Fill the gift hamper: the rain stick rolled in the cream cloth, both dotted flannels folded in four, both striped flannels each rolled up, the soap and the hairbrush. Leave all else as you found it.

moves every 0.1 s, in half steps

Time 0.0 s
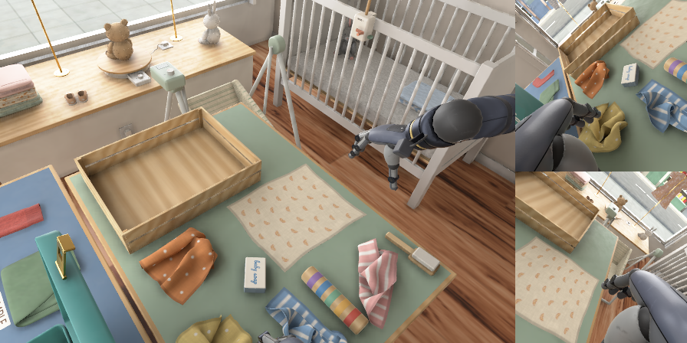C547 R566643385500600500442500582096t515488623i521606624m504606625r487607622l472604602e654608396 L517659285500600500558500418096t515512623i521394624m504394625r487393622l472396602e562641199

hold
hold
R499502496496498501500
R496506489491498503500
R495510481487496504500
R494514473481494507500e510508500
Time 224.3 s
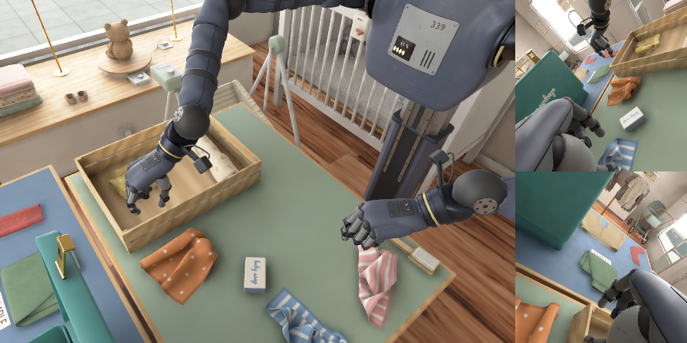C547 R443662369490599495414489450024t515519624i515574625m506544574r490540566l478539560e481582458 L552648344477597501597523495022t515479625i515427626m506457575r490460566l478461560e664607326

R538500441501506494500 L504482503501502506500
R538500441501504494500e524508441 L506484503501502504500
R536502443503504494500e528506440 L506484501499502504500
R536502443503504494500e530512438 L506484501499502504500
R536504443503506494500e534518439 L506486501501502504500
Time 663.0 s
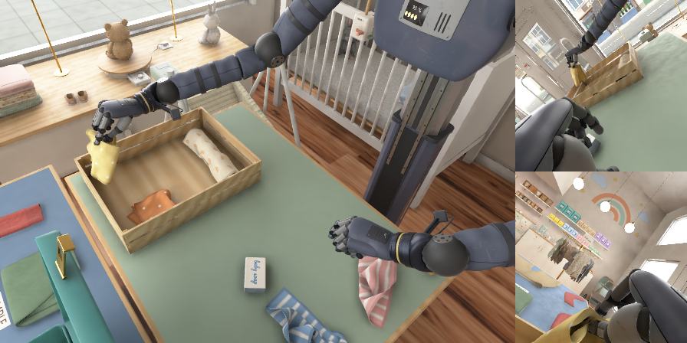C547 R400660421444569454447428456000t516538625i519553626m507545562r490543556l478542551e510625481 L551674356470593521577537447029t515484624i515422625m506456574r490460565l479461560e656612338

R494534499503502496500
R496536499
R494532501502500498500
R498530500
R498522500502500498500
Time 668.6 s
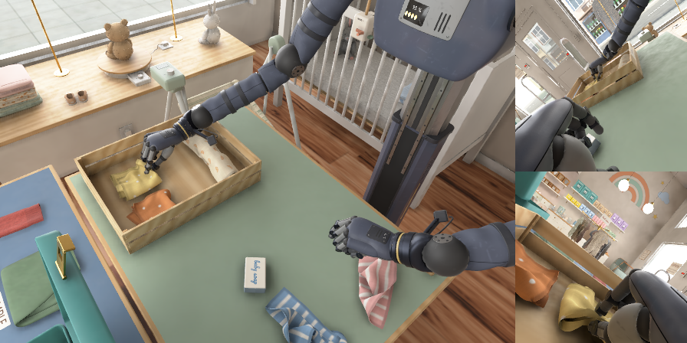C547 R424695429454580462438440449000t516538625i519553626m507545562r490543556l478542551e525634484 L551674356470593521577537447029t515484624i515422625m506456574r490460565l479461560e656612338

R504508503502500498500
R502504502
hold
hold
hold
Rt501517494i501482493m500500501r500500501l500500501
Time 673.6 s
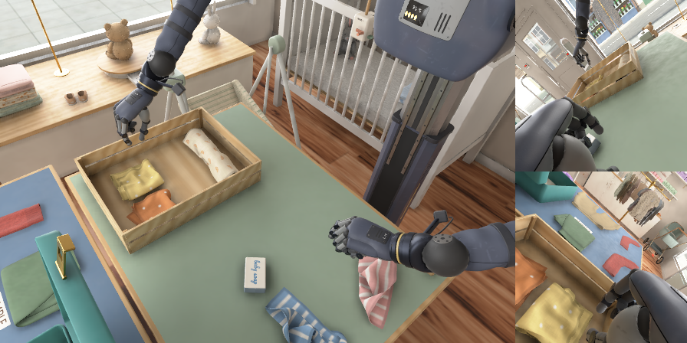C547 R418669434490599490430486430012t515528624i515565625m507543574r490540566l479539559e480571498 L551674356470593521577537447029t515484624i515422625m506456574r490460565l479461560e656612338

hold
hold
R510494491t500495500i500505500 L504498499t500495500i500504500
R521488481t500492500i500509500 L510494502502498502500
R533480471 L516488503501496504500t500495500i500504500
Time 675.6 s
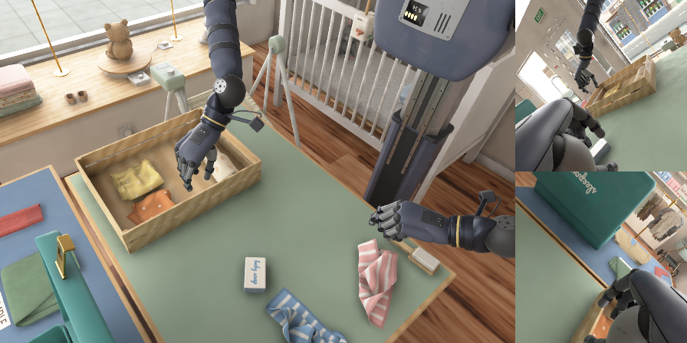C547 R469661387492599492436489424024t515519624i515574625m507543574r490540566l479539559e479575479 L570660358456587521579549462020t515478624i516429625m506456574r490460566l479461559e681598342

R568510432502494498500e510514429 L522486502502496502500
R566512434503496496500e513518431 L520488499502494502500
R563512437503496496500e517518432 L518488501501494504500
R561512439502496498500e519514434 L516490503503496505500
R556512444502496498500 L512494502
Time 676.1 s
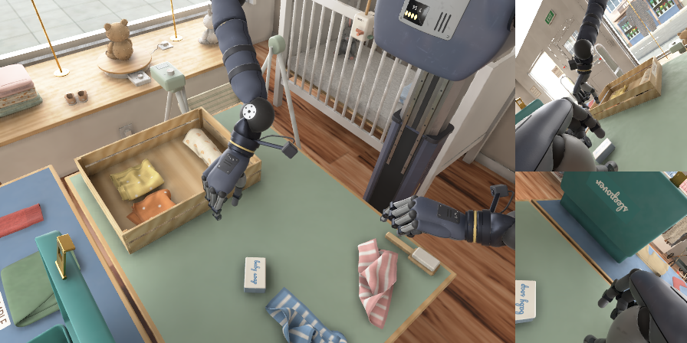C547 R485664372495600494439492421024t515519624i515574625m507543574r490540566l479539559e483579460 L575657358453586520579551466020t515478624i516429625m506456574r490460566l479461559e687595345

R551516448502496498500 L510496502502498502500
R547516449502496498500 L508496501502496502500
R547518451502496498500 L506498503502496502500
R544520453500496498500e531516448 L506498503
R542526454502496498500e535520449 L506498501499498504500
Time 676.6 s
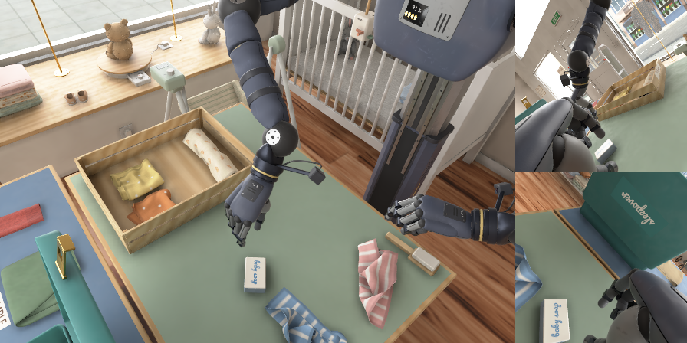C547 R499669358497600496442495419024t515519624i515574625m507543574r490540566l479539559e490584446 L577656359450584520578554469020t515478624i516429625m506456574r490460566l479461559e689594347

R540530456502496498500e536522451 L506498501501496504500
R541532458502496498500e538524454 L506498501
R539534460e542524456
R535536459500496498500 L504498501500498502500
R533538461502496498500 L504498501502498502500
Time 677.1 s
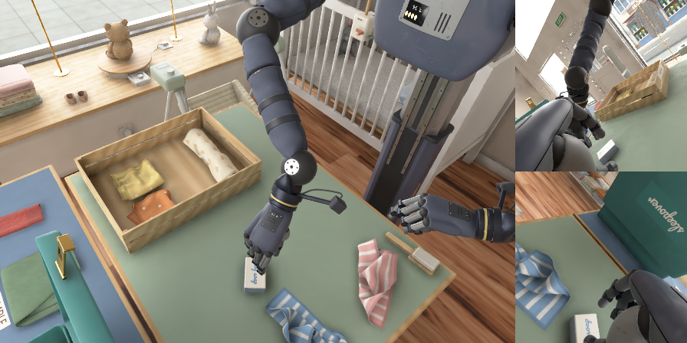C547 R510678345499600498445498417024t515519624i515574625m507543574r490540566l479539559e501591434 L578656359448583519578556471020t515478624i516429625m506456574r490460566l479461559e691595350

R532538465502496498500 L504498501502498502500
R530536468
R523534473500498500500e546536481 L502500502
R516526478500498500500e540536490
R510520487e529528495
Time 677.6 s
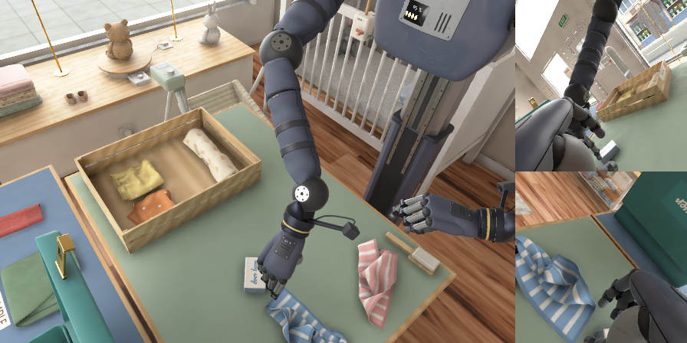C547 R517687338500600500447500415024t515519624i515574625m507543574r490540566l479539559e514599427 L579655359447582519577557472020t515478624i516429625m506456574r490460566l479461559e692595352

R505510495500500500500
R502504498
hold
hold
hold
R500504502 L500500500
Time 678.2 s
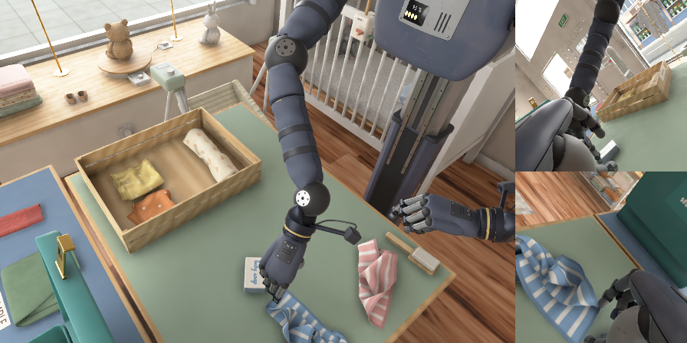C547 R518689337500600500447500415024t515519624i515574625m507543574r490540566l479539559e516601427 L579655359447582519577557472020t515478624i516429625m506456574r490460566l479461559e692595352

R501510504e505514507
R503516507e507520509
R505520509e509522510
R505520509e511520510
R505522509e511520510
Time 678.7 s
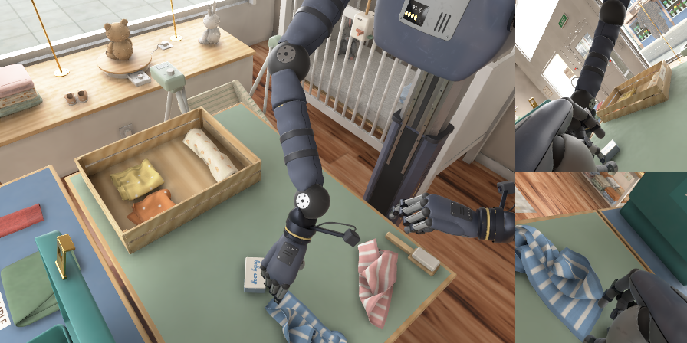C547 R519693339500600500447500415024t515519624i515574625m507543574r490540566l479539559e518605429 L579655359447582519577557472020t515478624i516429625m506456574r490460566l479461559e692595351

R503518509e509518508
R503512507e507514507
Re505508505
hold
R500500500
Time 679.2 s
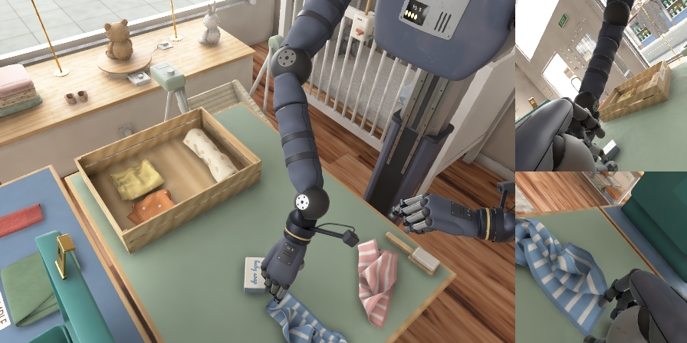C547 R519696340500600500447500415024t515519624i515574625m507543574r490540566l479539559e519608430 L579655359447582519577557472020t515478624i516429625m506456574r490460566l479461559e692595352

hold
hold
R500502498
R499504496
R497506495e512510498
R495508493e516514499
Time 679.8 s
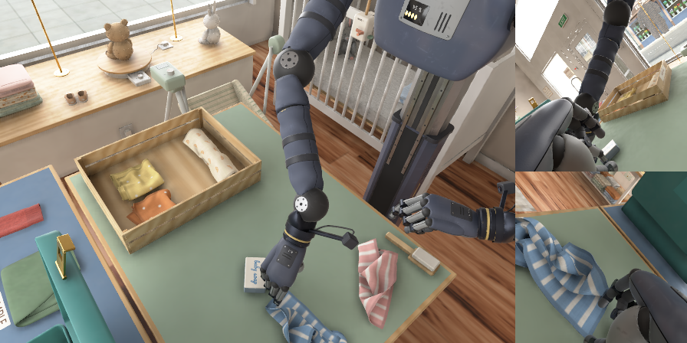C547 R519697339500600500447500415024t515519624i515574625m507543574r490540566l479539559e521609430 L579655359447582519577557472020t515478624i516429625m506456574r490460566l479461559e692595352

R495510493e519512495
R495510491500498500500e521508493
R497508493e517506495
R499506496e515506496
hold
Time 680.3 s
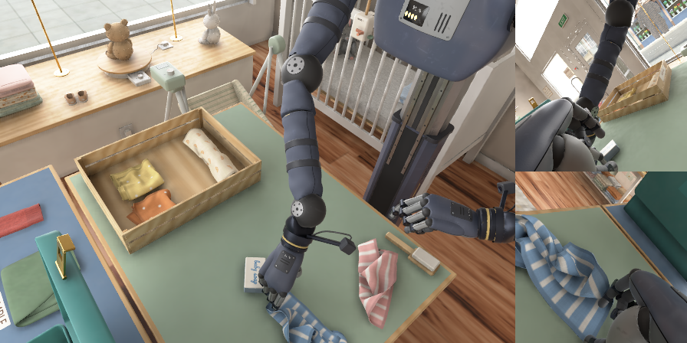C547 R518699337500600500448500415024t515519624i515574625m507543574r490540566l479539559e526611429 L579655359447582519577557472020t515478624i516429625m506456574r490460566l479461559e692595351

hold
hold
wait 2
R498504500
R500508500
R502510500
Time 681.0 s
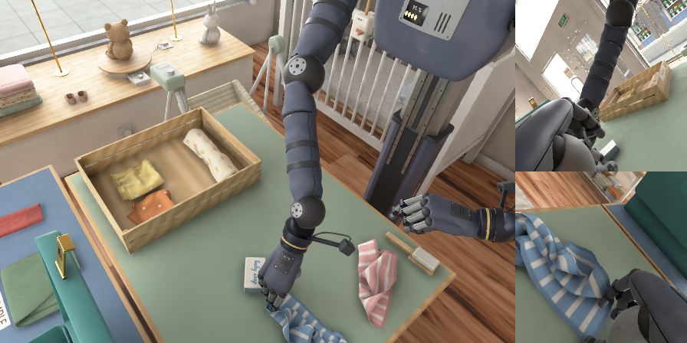C547 R518700337500600500448500415024t515519624i515574625m507543574r490540566l479539559e527612428 L579655359447582519577557472020t515478624i516429625m506456574r490460566l479461559e692595352

R500510500
R500510502
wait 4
Rt501501500
hold
hold
